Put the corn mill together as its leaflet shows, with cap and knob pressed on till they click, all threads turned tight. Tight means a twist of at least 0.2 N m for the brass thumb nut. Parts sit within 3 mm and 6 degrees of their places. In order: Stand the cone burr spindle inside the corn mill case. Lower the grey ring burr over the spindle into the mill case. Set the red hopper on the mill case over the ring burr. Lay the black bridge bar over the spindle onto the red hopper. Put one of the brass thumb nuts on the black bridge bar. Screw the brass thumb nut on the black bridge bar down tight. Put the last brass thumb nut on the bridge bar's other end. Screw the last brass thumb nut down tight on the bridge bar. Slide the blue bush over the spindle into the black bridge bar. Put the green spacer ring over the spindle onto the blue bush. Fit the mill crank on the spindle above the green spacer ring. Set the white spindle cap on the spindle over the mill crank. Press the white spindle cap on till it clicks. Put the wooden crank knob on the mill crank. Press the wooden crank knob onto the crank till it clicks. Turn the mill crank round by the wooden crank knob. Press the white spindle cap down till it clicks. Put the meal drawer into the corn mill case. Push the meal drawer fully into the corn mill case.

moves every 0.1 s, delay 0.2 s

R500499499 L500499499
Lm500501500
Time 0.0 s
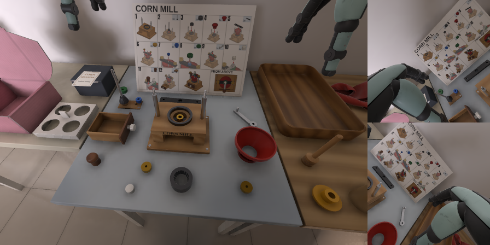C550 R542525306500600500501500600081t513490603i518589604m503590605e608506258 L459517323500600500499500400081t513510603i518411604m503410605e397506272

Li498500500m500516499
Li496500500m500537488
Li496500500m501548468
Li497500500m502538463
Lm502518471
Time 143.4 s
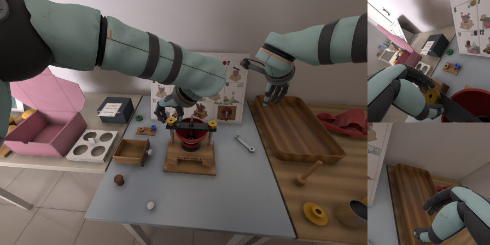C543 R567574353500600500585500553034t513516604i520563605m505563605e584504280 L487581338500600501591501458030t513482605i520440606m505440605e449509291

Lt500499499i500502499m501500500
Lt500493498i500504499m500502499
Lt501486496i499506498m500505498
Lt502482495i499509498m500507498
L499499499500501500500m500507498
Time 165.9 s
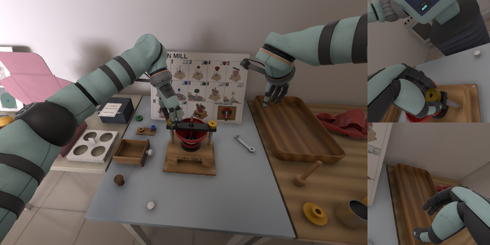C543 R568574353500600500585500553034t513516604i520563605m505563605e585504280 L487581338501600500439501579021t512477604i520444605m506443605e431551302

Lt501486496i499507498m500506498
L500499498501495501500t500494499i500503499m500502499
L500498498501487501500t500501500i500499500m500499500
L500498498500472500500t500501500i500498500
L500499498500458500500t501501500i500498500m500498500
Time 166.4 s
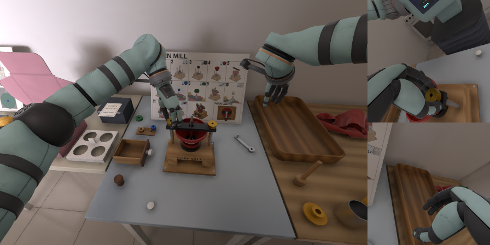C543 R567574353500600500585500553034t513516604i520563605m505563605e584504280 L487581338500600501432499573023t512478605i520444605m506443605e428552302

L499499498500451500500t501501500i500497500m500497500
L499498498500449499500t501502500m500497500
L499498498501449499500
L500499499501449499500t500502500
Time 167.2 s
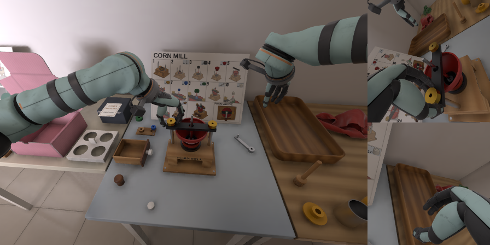C543 R568574353500600500585500553034t513516604i520563605m505563605e585504280 L487581338499600500421499438030t512482605i520440605m506439605e402549294

L501498499501448499500
L501498499500449499500
L500498499500449500500
L500498500500448501500
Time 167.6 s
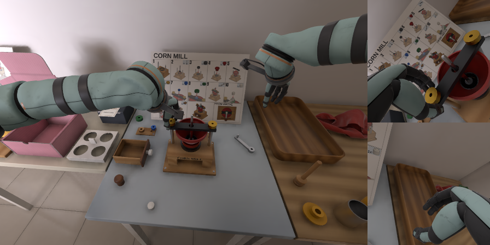C543 R568574354500600500585500553034t513516604i520563605m505563605e585504280 L487581338501600500487500401030t512482605i520439605m506439605e410539297

L500497499500448501500
L500497499500448500500
Re499502502 L500498498500449501500e557462492
L499499497500451501500e567452480
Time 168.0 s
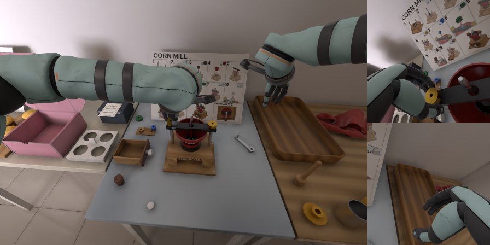C543 R567574354500600500585500553034t513516604i520563605m505563605e584504280 L487581338501600500561500421030t512482605i520439605m506439605e430523298

L499496499501468500500e549466481
L500494501501488500500e520487490
L499498500500498500500e505500499
hold
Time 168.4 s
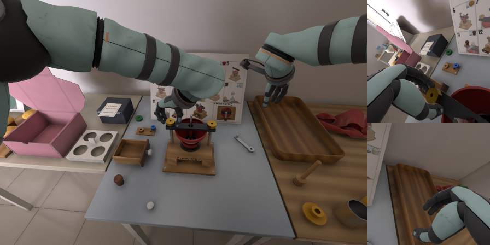C543 R567574354499600500585501553034t513516604i520563605m505563605e584504280 L487581338500600501591500458031t512483605i520439605m506439605e449509292

hold
hold
L500498498
Lt501494499i500504500m499504500
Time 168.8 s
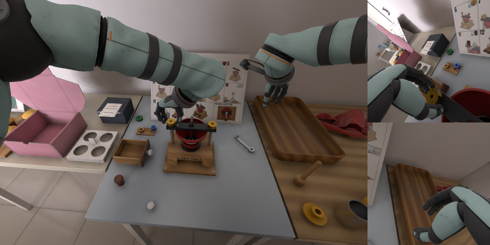C543 R568574354500600500585500553034t513516604i520563605m505563605e584504280 L487581338500600501591500458031t512483605i520439605m506439605e449509291

Lt501494499
Lt501494500m500504500
Lt500501500i500504500m500504500
Lt500501500i500499500m501500500
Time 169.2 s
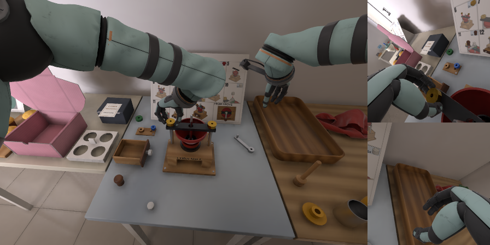C543 R567574354500600500585500553034t513516604i520563605m505563605e584504280 L487581338500600501591501458024t513480605i520443605m505443605e449509292

Lt501494498i499502499m500502499
Lt501486497i499505499m500505498
Lt502482495i499508498m499507497
L499498499500505500500
L499498499500516500500t501484495i499508498m499508497e492495498
L498499499500528500500
L498499499500539500500
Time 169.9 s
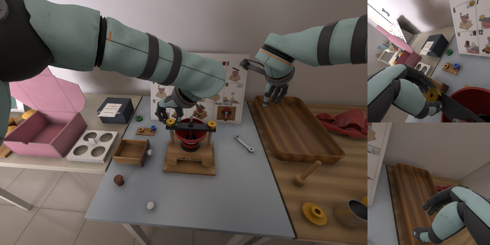C543 R567574354500600500585500553034t513516604i520563605m505563605e584504280 L487581338500600500588501453021t513477604i520444605m505443605e447508291

L498499499499547500500
L499499499499550500500e444524508
L499499499500550499500
L499499499500549499500
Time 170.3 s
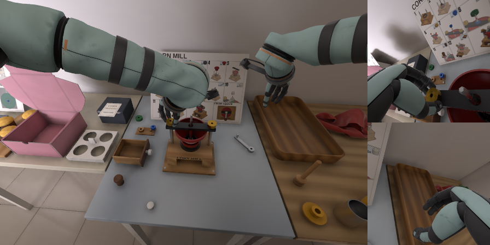C543 R567574354500600500585500553034t513516604i520563605m505563605e584504280 L487581338499600500544500410021t513477604i520444605m504444604e428512293

L499499499500549500500
L499499499500550500500
L499499499499550500500
L500499499499550500500
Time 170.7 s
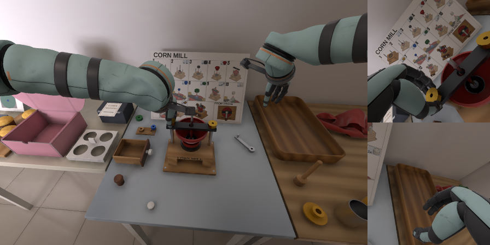C543 R568574353500600500585500553034t513516604i520563605m505563605e585504280 L487580338499600500470500405021t513477604i520444605m504444604e408524292

L500499499499550499500
L500499499499550499500
L500499499500550500500
L500499498500550500500t499485496i499509498
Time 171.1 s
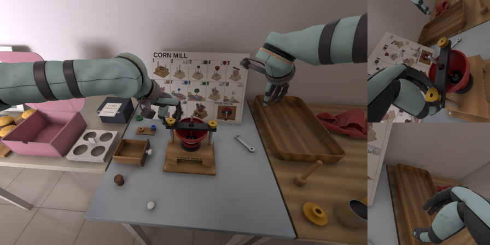C543 R568574353500600500585500553034t513516604i520563605m505563605e585504280 L487580338499600500413499451021t513477604i520444605m504444604e402536292

L500499498500550500500
L500499498500550500500
L500499498500547500500
L500498498500541500500e544509512
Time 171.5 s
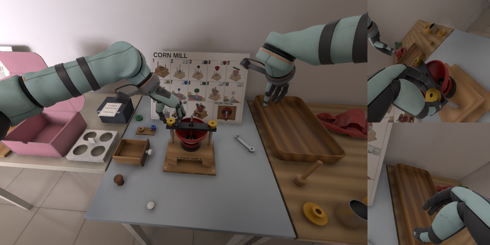C543 R568574353500600500585500553034t513516604i520563605m505563605e585504279 L487580338500600500403500525021t512477604i520444605m504444604e413545298

L501498498501536501500t502484495i499507498m501507498e544513509
L500499498501526501500e537516506
L500499498500512501500
hold
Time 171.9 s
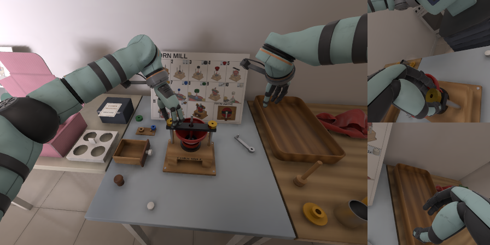C543 R568574353500600500585500553034t513516604i520563605m505563605e585504280 L487581338501600500434500575021t511478604i520445605m505444605e429550302

L500499498501500501500
hold
hold
L500498498500494501500t501491498i499503499m500504499
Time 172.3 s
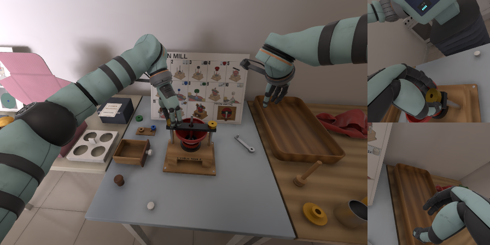C543 R568574353500600500585500553034t513516604i520563605m505563605e585504280 L487581338501600500439500579021t511478604i521445605m506444605e431551302

L500498498500486500500t500499500i500500501m500501500
L500499498500471500500t500501500i500499500m500499500
L499499498500456500500t500501500i500498500m500498500
L499499498501450500500t501501500i500498500m500497500
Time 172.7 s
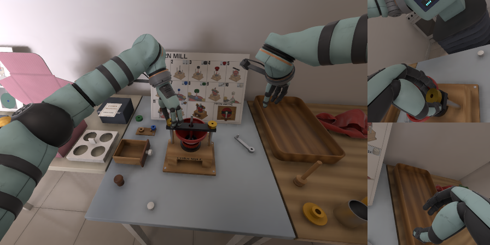C543 R567574353500600500585500553034t513516604i520563605m505563605e585504280 L487581338500600500427500568023t511479604i521444606m506444605e424553301

L499499499501449499500t501502500i500497500m500497500
L499498499501448499500t501502500i500497500m500497500
L499498499500448499500t501502500i500497500m500498500e474495489
L500498499500449499500
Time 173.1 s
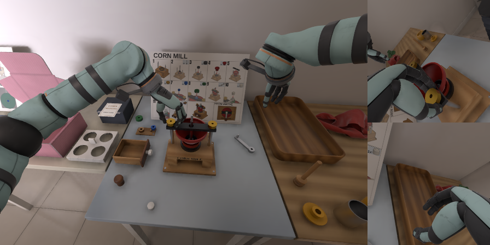C543 R568574353500600500585500553034t513516604i520563605m505563605e585504280 L487581338499600500400499499027t511481604i521442605m506441605e407555296

L501499499501449499500
L501498498501449499500t501500500i499499500
L500498499500449499500
L500498499500449499500
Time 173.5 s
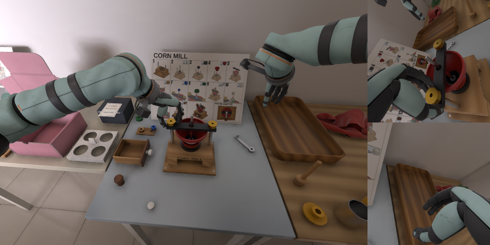C543 R568574354500600500585500553034t513516604i520563605m505563605e585504280 L487581338499600500429500429030t512482604i521440605m506439605e403547294

L500498499501448500500
L500498499500448500500
L501497499500449500500
L501497499500449500500
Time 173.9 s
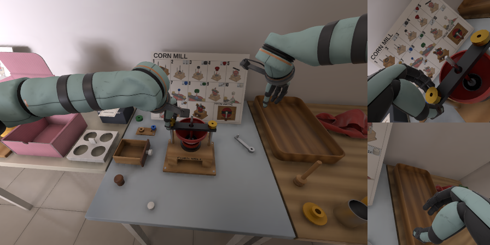C543 R568574354500600500585500553034t513516604i520563605m505563605e585504280 L487581338500600500500500400031t512482604i520439605m506439605e415534298

L500498499500448500500
Re499502502 L500499498500449501500e557463492
L500499497499453501500e564454480
L499495499501469500500e548466481
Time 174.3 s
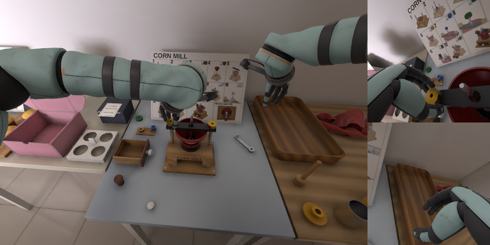C543 R567574354500600500585500553034t513516604i520563605m505563605e584504280 L487581338500600500570500428031t512482604i520439605m506439605e437518297

Le521487491
hold
hold
hold
